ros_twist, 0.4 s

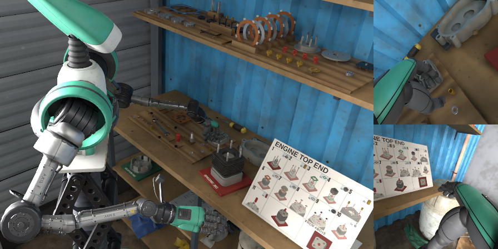R 383 -293 166, 51 29 -81, 84 -38 39, 96, tips 15 -21 118, 21 115 119, 4 116 120, -12 116 116, -28 111 97. L 520 325 68, -1 1 -100, -91 -42 0, 26, tips 15 -26 125, 24 -67 125, 6 -67 125, -10 -41 66, -21 -39 60. Base. Camera 184 -1098 1038, 13 84 -52, 99 -12 5

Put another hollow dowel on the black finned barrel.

right_twist: {linear: {x: 0.000, y: 0.000, z: 0.000}, angular: {x: 0.00, y: 0.00, z: 0.00}}
right_gripper: {position: 0.096}
right_thumb: {thumb_x: 0.000, thumb_y: 0.000, thumb_z: 0.000}
right_index: {index_x: 0.000, index_y: 0.000, index_z: 0.000}
right_middle: {middle_x: 0.000, middle_y: 0.000, middle_z: 0.000}
right_ring: {ring_x: 0.000, ring_y: 0.000, ring_z: 0.000}
right_little: {little_x: 0.000, little_y: 0.000, little_z: 0.000}
left_twist: {linear: {x: 0.005, y: -0.009, z: -0.019}, angular: {x: 0.00, y: 0.00, z: 0.00}}
left_gripper: {position: 0.026}
left_thumb: {thumb_x: 0.000, thumb_y: 0.000, thumb_z: 0.000}
left_index: {index_x: 0.000, index_y: 0.000, index_z: 0.000}
left_middle: {middle_x: 0.000, middle_y: 0.000, middle_z: 0.000}
left_ring: {ring_x: 0.000, ring_y: 0.000, ring_z: 0.000}
left_little: {little_x: 0.000, little_y: 0.000, little_z: 0.000}
cmd_vel: {linear: {x: 0.000, y: 0.000}, angular: {z: 0.000}}
